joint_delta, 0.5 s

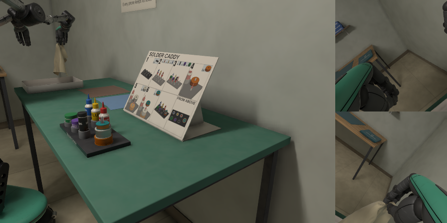R joints 57 5 -14 42 57 -65 -53, 669 -75 279, 11 24 -96, 58 77 26, 0, tips 11 45 121, 23 53 126, 5 59 128, -13 47 121, -27 49 109. L joints 22 -12 -31 93 -45 -93 63, 527 47 279, 25 9 -96, -73 -63 -25, 0, tips 14 -39 123, 21 -48 125, 5 -50 125, -13 -51 121, -27 -53 109. Torso joints 458. Base. Camera -794 -1180 334, 93 22 -30, 24 -97 0

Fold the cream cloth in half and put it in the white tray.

R487505498531497491516500t507524487i496480491m500484492r500500500l500500500 L497528482517531501536550t500530502i502463503m499467502r499469501l498470501 B500500500
